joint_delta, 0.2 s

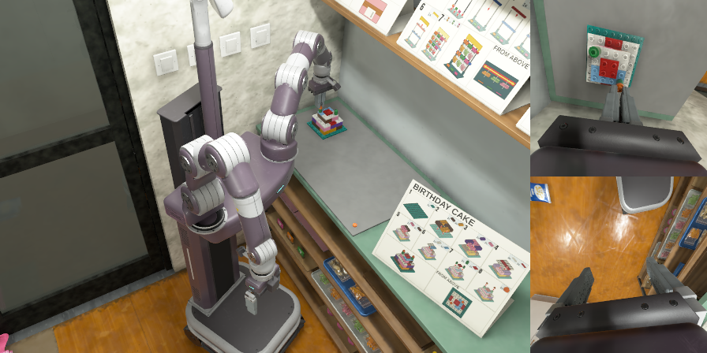R joints 14 8 34 120 0 19 -14, 325 -254 965, 0 0 -100, 0 100 0, 94. L joints 105 42 20 74 0 43 52, -63 651 942, 0 1 -100, -39 -92 -1, 8. Torso joints 756. Base. Camera 821 -866 2231, -44 56 -70, 80 60 -2

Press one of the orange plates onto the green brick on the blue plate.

R500499499500500501500500 L499499499500496504504492 B500500500
